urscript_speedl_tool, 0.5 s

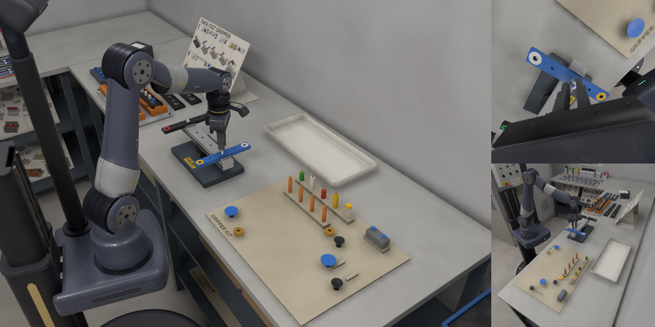R -101 821 1231, 0 100 0, -13 0 -99, 15. Camera 972, -2 59 81, 100 3 0

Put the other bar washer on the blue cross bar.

speedl(in_tool([-0.001, -0.002, 0.005, 0.00, 0.00, 0.00]), a=5)
rq_move(224)
